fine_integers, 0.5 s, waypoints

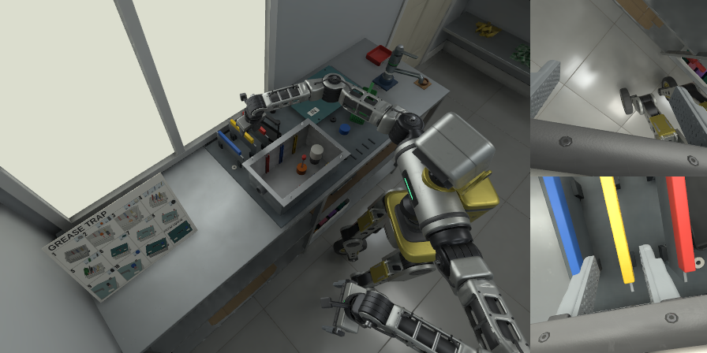R 581 -427 181, 18 -25 -95, -81 -58 0, 41. L 382 291 263, 24 -19 -95, -43 -90 7, 110. Base. Camera 596 416 1219, -6 -51 -86, -100 9 1
58131,-42716,18130,26451,-13576,4172,4143,38186,29115,26269,29039,-6424,4265,11000,0,0,0

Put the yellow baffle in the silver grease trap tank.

60193,-46143,14328,26463,-13539,4195,4143,38198,29103,26266,29039,-6423,4260,11000,3,-1,3
